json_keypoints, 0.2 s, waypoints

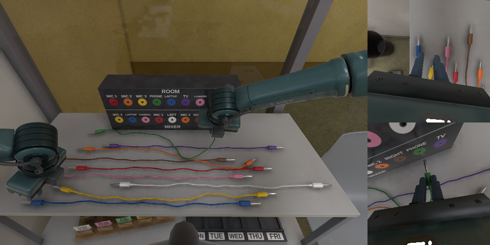R 539 -103 870, 49 -7 -87, -12 -99 1, 13. L 351 368 853, 8 47 -88, 98 -18 0, 22. Base. Head 0 41. Camera 113 0 1279, 75 0 -66, 0 -100 0
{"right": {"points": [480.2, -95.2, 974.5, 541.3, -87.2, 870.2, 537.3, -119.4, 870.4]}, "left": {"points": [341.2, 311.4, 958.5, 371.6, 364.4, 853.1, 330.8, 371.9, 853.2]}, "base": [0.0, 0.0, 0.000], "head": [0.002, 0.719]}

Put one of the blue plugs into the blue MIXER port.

{"right": {"points": [491.6, -102.3, 966.4, 551.3, -93.3, 862.2, 551.2, -113.3, 862.4]}, "left": {"points": [328.9, 326.6, 944.5, 349.9, 384.0, 839.2, 308.4, 384.2, 839.2]}, "base": [-0.6, -0.3, 0.000], "head": [-0.004, 0.708]}
